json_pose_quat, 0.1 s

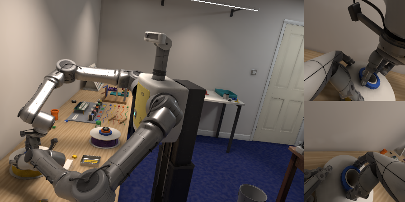R 611 -97 882, 0 1 -100, 42 -91 -1, 76, tips 11 5 134, 26 97 136, 7 98 135, -11 46 60. L 609 -33 882, 1 -82 -57, -100 0 -2, 104, tips 9 8 133, 25 -113 135, 7 -113 135, -11 -44 71. Base. Camera 434 1007 1513, -33 -90 -27, -94 30 14
{"right": {"position": [0.611, -0.097, 0.882], "rotation": [0.005, -0.977, -0.215, -0.003], "gripper": 0.076, "thumb": [0.011, 0.005, 0.134], "index": [0.026, 0.097, 0.136], "middle": [0.007, 0.098, 0.135], "ring": [-0.011, 0.046, 0.060]}, "left": {"position": [0.609, -0.033, 0.882], "rotation": [0.320, 0.622, -0.632, 0.334], "gripper": 0.104, "thumb": [0.009, 0.008, 0.133], "index": [0.025, -0.113, 0.135], "middle": [0.007, -0.113, 0.135], "ring": [-0.011, -0.044, 0.071]}, "base": [0.000, 0.000, 0.000]}

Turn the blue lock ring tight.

{"right": {"position": [0.612, -0.099, 0.881], "rotation": [0.001, -1.000, 0.023, 0.000], "gripper": 0.061, "thumb": [0.013, 0.036, 0.131], "index": [0.025, 0.084, 0.136], "middle": [0.007, 0.083, 0.133], "ring": [-0.011, 0.045, 0.061]}, "left": {"position": [0.610, -0.032, 0.879], "rotation": [0.317, 0.622, -0.633, 0.334], "gripper": 0.101, "thumb": [0.010, 0.006, 0.133], "index": [0.026, -0.113, 0.135], "middle": [0.005, -0.111, 0.136], "ring": [-0.011, -0.043, 0.071]}}
